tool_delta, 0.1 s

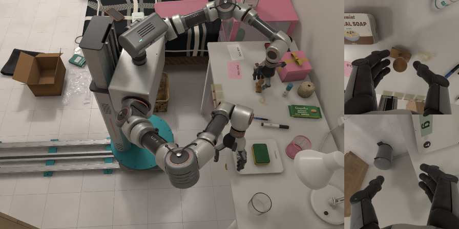R 260 1109 444, -12 89 -45, 97 0 -25, 80, tips 0 -50 145, 23 48 146, 0 48 147, -23 48 146. L 496 1153 912, 0 100 0, 19 0 -98, 51, tips 0 35 145, 23 -34 146, 0 -34 146, -23 -34 146. Base. Camera 1215, 2 85 52, 100 -2 0

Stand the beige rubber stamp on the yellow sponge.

R500500500500500500499t500499499i500500500m500500500r500501500 L500500500500500500499t500498500i500502500m500502500r500502500 B500500500
